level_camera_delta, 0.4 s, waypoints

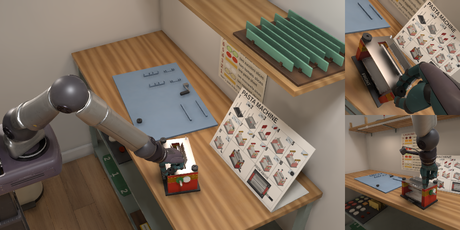R -21 1156 1033, 0 100 0, 79 0 62, 20, tips 14 28 125, 24 62 126, 7 63 126, -10 40 66, -22 39 59. Base. Camera 1290, -1 65 76, 100 1 0

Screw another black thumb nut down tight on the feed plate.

R499501501500577501483t503517494i498495497m499495496r500500496l502501496 B500500500
